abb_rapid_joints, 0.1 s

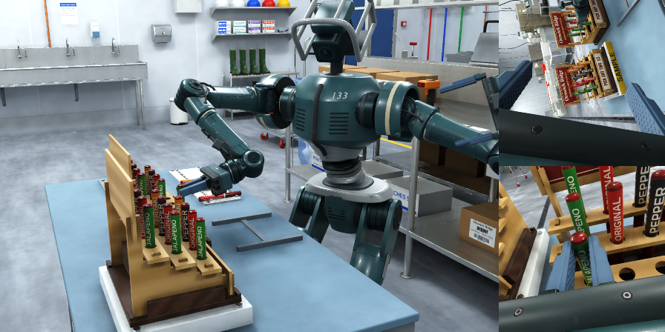R joints 101 20 -126 111 -154 104 131, 551 -171 142, 85 -48 -23, -49 -87 0, 17. L joints 20 71 32 83 -44 110 -152, 345 445 367, 28 -90 -34, 14 39 -91, 110. Torso joints 364. Base. Camera 1508 763 567, -77 -58 -26, -59 80 -2
T_ROB_R: MoveAbsJ [101.4,19.9,-126.3,110.5,-153.9,103.6,130.6], vmax, fine, tool0;
T_ROB_R: g_MoveTo 17.0;
T_ROB_L: MoveAbsJ [20.1,70.9,32.1,82.6,-44.3,109.5,-151.8], vmax, fine, tool0;
T_ROB_L: g_MoveTo 110.0;
Set_torso [364.0];
Set_base [0.0,0.0,0.0];

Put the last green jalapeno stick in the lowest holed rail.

T_ROB_R: MoveAbsJ [101.4,20.0,-126.1,110.5,-153.5,103.3,130.4], vmax, fine, tool0;
T_ROB_R: g_MoveTo 27.0;
T_ROB_L: MoveAbsJ [20.1,70.9,32.0,82.6,-44.2,109.5,-151.8], vmax, fine, tool0;
Set_base [0.2,0.0,0.0];
